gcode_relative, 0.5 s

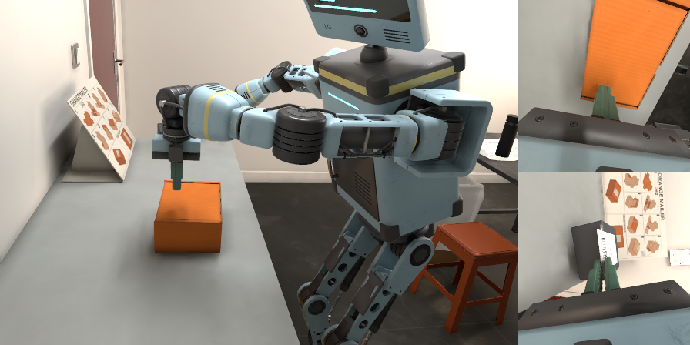R 433 -710 78, 90 32 -31, 29 10 95, 7. L 580 36 155, 0 1 -100, -98 19 0, 0. Base. Camera 689 964 594, -30 -87 -39, -95 29 8

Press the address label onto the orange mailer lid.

T1 G91 G1 X-0.9 Y-0.1 Z21.3 A0.0 B0.0 C0.0 S0.4
